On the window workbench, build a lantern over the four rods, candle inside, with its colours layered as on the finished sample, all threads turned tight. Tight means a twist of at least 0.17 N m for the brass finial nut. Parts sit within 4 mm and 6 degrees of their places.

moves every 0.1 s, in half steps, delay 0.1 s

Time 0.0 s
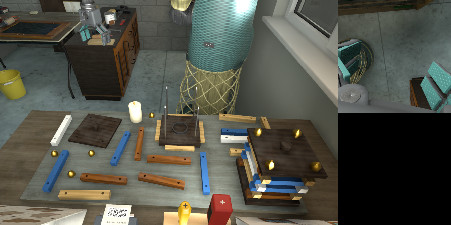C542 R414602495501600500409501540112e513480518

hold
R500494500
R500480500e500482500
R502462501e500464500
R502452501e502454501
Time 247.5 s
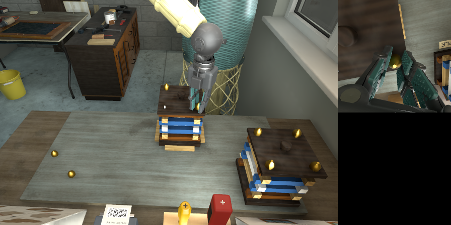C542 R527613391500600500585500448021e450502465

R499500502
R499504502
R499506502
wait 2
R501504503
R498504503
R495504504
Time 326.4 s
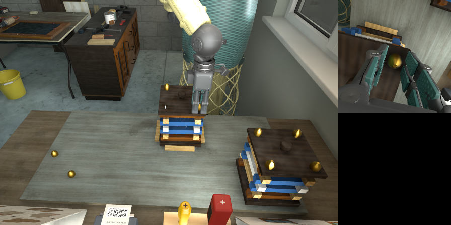C542 R528613391501600500493500400036e469486469

R464430489500496500500
R437444480500494500500
R414476472500492500500e442520518
R404506468500490500500e437534506
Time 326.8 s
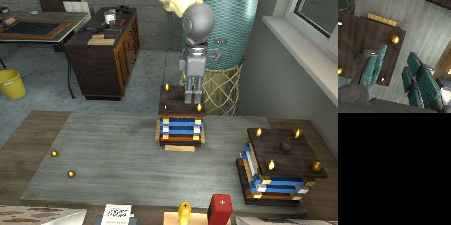C542 R518600388501600499496499400042e463484476

R403524467502492501500e443538500
R404530468502492501500
R406534469499492502500
R406534469499492502500
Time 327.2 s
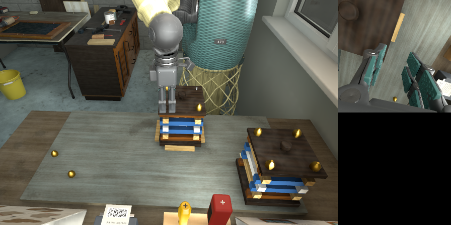C542 R500604382501600500502500400042e450492476

R406534469499492502500
R406536469499492502500e457544497
R406534469499492502500
R405534471500492500500
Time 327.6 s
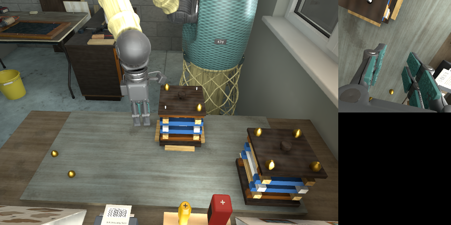C542 R476613374501600500509500400042e440501475

R406534469499492502500
R408534470499492502500
R409534469499492502500e469548490
R407534468499492502500
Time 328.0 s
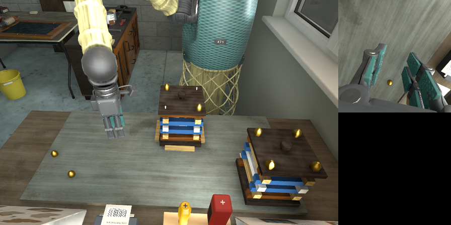C542 R456620367501600500515500401042e433511473

R406536469499492502500
R408534470499492502500
R409536471499492502500
R410540470499492502500
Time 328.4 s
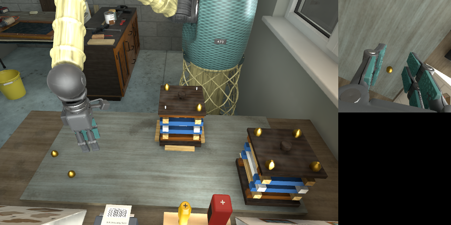C542 R435628360501600500521500402042e428522470

R415548470499492502500e486562477
R424558474499492502500
R440568479497492501500
R462568486497492501500
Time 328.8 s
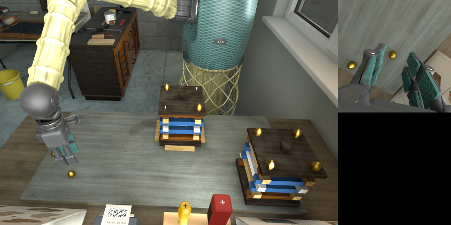C542 R419638355501600501526501404042e425535465

R485558493
R501540498499498502500
R504518500
hold
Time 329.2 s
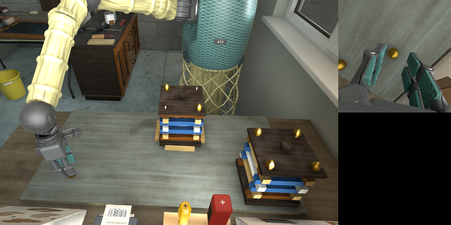C542 R413651353500600500530500405042e425543461

hold
hold
hold
R504496500
hold
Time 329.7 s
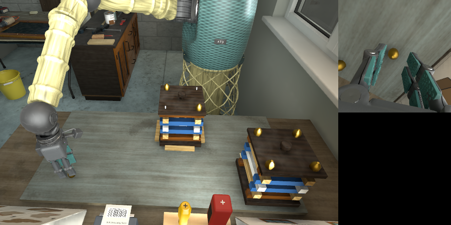C542 R413651353500600500530500405042e425543461

hold
hold
R499522502
R498544503
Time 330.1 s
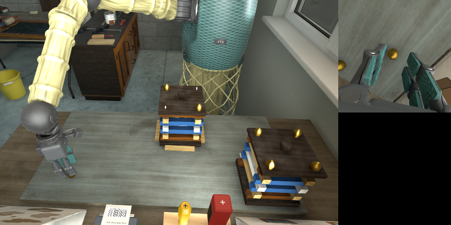C542 R414651353500600500530500405042e425543461

R498548503
R499538502
R502518501
R502504501
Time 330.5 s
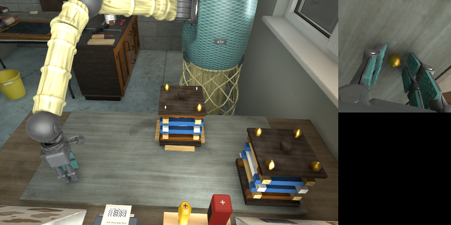C542 R413660353500600500530500405042e425548459

hold
R502500501500502500460
R500498500500502500460
R501498498500500500462
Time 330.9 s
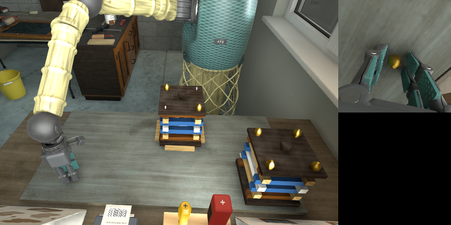C542 R413661353500600500529500404030e425548459

hold
R502498501
hold
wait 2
R503468499e494490510
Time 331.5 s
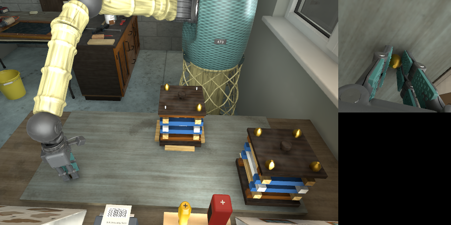C542 R413661353500600500530500404021e425548459

R508436503500498500500
R523412512500494500500
R541408521500488500500
R563414528500486500500
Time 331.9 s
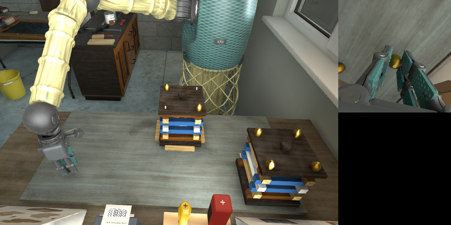C542 R415650354500600500531499405021e424542463

R579428536503486499500
R588440541503484499500
R591450543503484499500e500452533
R594454545501486498500e500458531
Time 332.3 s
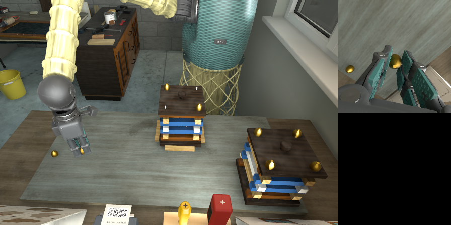C542 R430634361500600499542499409021e424527471

R597458544501486498500e505458527
R597458544501484498500e509456522
R597458544503484499500e512458522
R597458544503486499500e514462518
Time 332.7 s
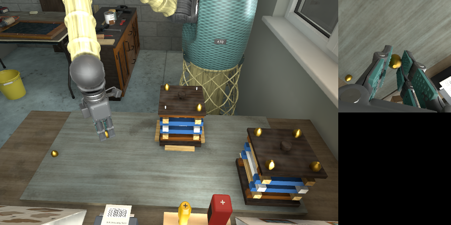C542 R450625371500600499552499414021e425518477

R597460544501486498500e515462517
R597458544501484498500e517462515
R596458546501484498500e519464512
R597460544503486499500e522466509
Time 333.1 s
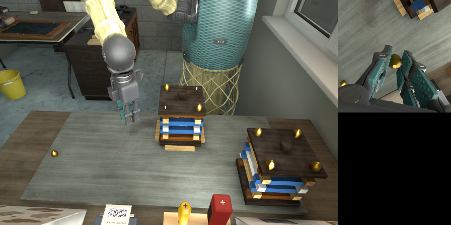C542 R468617379500600499560499420021e428509482

R597462544502486501500e525466506
R596468543500486500500
R588476541501486498500
R564498530501490498500
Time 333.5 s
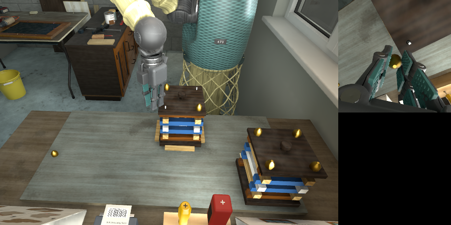C542 R491608390500600499569500428021e433501484

R539516517501492498500
R519518507
hold
hold
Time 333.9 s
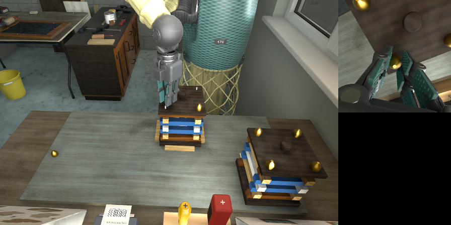C542 R500609395500600500573500432021e436499482

hold
R499500497
R497502493
R494502491
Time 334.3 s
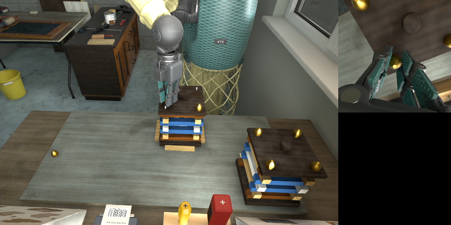C542 R500609395500600500573500432021e436499482

R494502491
R494502491
R494502491
R495502492
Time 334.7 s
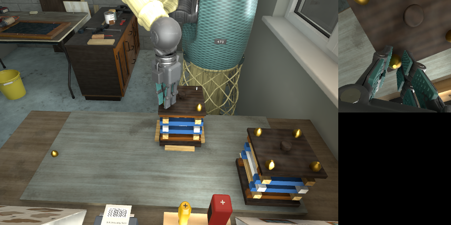C542 R499610393501600500573500432021e436500481

R498504496
R500506500
R502508501
R502510501
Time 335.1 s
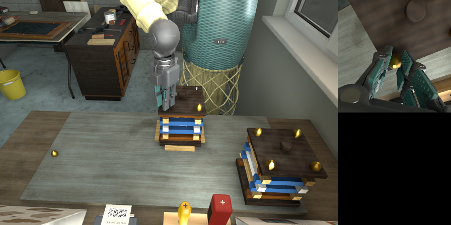C542 R498611392501600500573500432021e436501480

R502512501
R502508501
R502498501
hold
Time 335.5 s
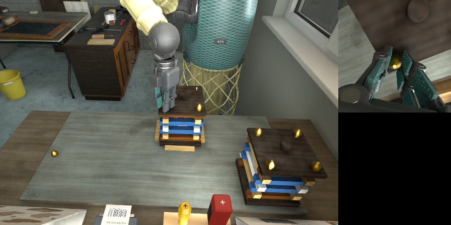C542 R498613392500600500573500432021e436501479

hold
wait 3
R503500499500522500500
R503500499500548500500
R503500499500572500500
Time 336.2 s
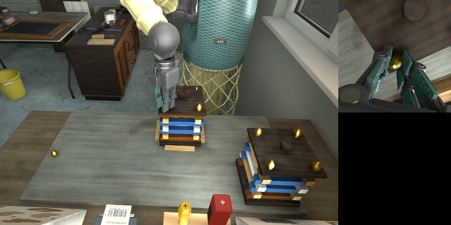C542 R498613392501600500565500424021e437500479

R503500499500588500500e542460501
R503500499500596500500
R503500499500596500500
R503500499500596500500e560458498
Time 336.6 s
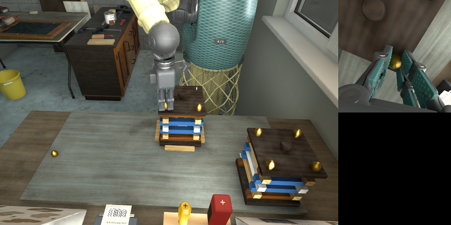C542 R498613392501600500514500401021e446492480

R501500498502596501500
R501500498500598500500
R501500498500598500500e573460496
R501500498502596501500
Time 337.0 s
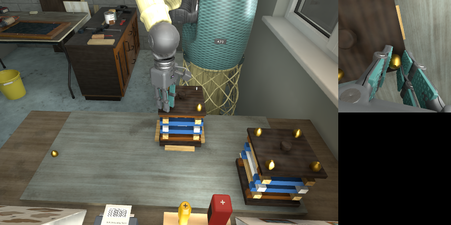C542 R498613392501600500445500417021e460483479

R501498498502596501500
R501498498502596501500e580470493
R501498498500596500500
R501498498500596500500
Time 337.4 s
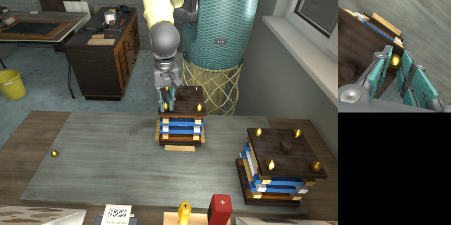C542 R498613392501600500403501474021e476475479

R501498498502594501500
R501498498499580502500
R501498498499560502500
R501498498500534500500e527496495
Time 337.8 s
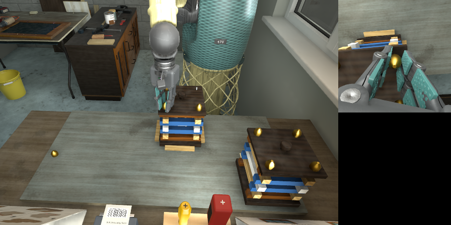C542 R498613392501600500411501545021e494471477

hold
hold
hold
R501498498500476500510
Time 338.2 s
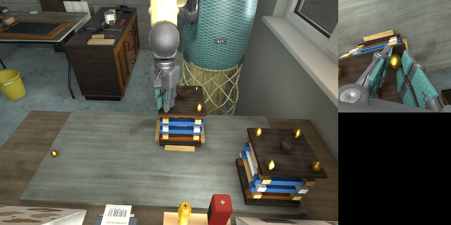C542 R498613392501600500416501554021e497471477

R501498498500448500500
R500500500500422500500
R499502502502404501500
R502500501500394500500e408526508
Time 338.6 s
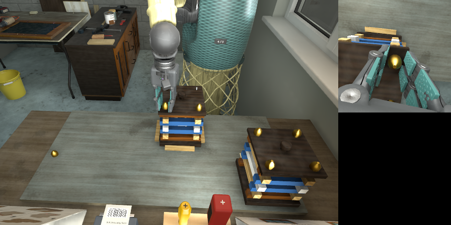C542 R498613392501600500401501514031e489472478

R502500501500392500500
R500500500500394500500e406536507
R500500500500394500500
R502500501500396500500
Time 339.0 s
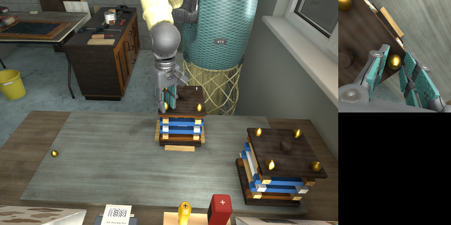C542 R498613392500600500422500438031e469478479

R502500501500396500500
R502500501500394500500e422550503
R502502501500394500500
R500502500500394500500
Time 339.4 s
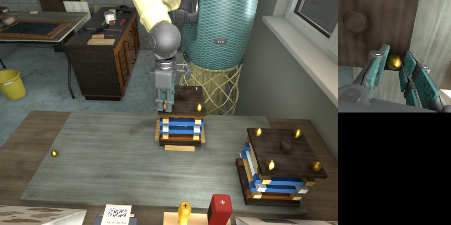C542 R498613392500600500489500401031e452488479

R502500501500394500500
R502498501500394500500e442552499
R502500501500394500500
R500502500501394498500
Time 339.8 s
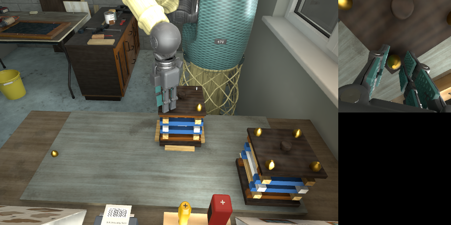C542 R498613392500600500564500423031e439498479

R503502499501394498500
R503500499500394500500e463546498
R502498501498398499500
R500500500500416500500
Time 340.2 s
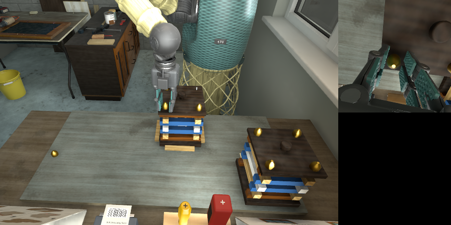C542 R498613392500600500600500492031e431508479

R502500501500442500469
R502500501500488500500
R502498501500536500500e504492500
R503498499500574500500
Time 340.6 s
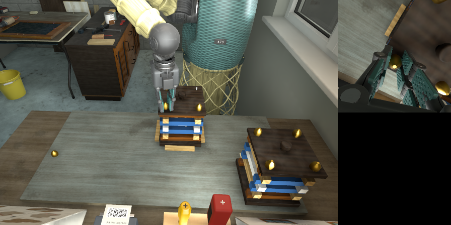C542 R498613392500600500597500523021e428512479

R503498499500594500500
R503498499500604500500e531460503
R502498501500606500500
R502498501500604500500
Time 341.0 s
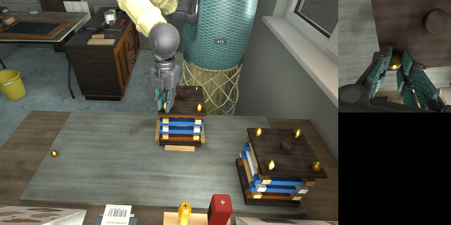C542 R498614392500600500592500460021e432506479

R503498499500604500500e544454502
R503498499500604500500
R503498499500604500500
R503498499500604500500e557452500
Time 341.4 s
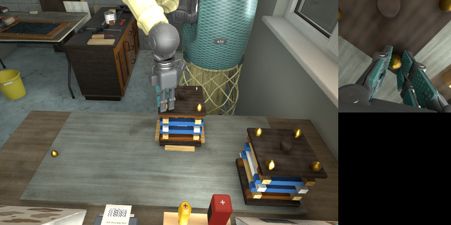C542 R498614392501600500528499404021e442496479

R503498499502604501500
R503498499502604501500
R503498499500604500500e572456498
R503498499500604500500
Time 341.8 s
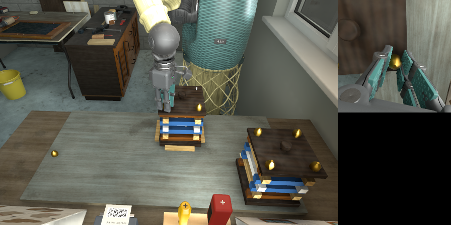C542 R498614392501600500452500412021e455486479

R501496498502604501500
R501496498502604501500
R501496498500604500500e584468494
R501496498500602500500
